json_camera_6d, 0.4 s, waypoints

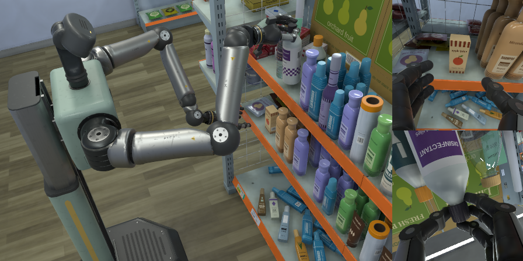R 326 -348 1322, 85 -27 46, -50 -70 51, 23, tips 0 -18 143, 23 18 146, 0 23 147, -23 4 141. L 210 -52 1746, 93 1 37, 29 60 -75, 77, tips 0 48 145, 23 -46 147, 0 -47 147, -23 -47 147. Camera 1240, -10 -75 -66
{"right": {"position": [0.326, -0.348, 1.322], "rotation": [-0.183, 0.662, 0.727, -0.502, -0.699, 0.510], "gripper": 0.023, "thumb": [0.000, -0.018, 0.143], "index": [0.023, 0.018, 0.146], "middle": [0.000, 0.023, 0.147], "ring": [-0.023, 0.004, 0.141]}, "left": {"position": [0.210, -0.052, 1.746], "rotation": [0.232, -0.803, -0.549, 0.291, 0.596, -0.748], "gripper": 0.077, "thumb": [0.000, 0.048, 0.145], "index": [0.023, -0.046, 0.147], "middle": [0.000, -0.047, 0.147], "ring": [-0.023, -0.047, 0.147]}}

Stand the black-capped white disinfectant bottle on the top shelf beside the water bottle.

{"right": {"position": [0.335, -0.340, 1.331], "rotation": [-0.169, 0.661, 0.732, -0.507, -0.695, 0.510], "gripper": 0.009, "thumb": [0.000, 0.005, 0.132], "index": [0.023, 0.000, 0.139], "middle": [0.000, -0.001, 0.138], "ring": [-0.023, 0.004, 0.141]}, "left": {"position": [0.211, -0.052, 1.746], "rotation": [0.232, -0.802, -0.550, 0.291, 0.597, -0.748], "gripper": 0.078, "thumb": [0.000, 0.049, 0.145], "index": [0.023, -0.046, 0.147], "middle": [0.000, -0.046, 0.147], "ring": [-0.023, -0.046, 0.147]}}
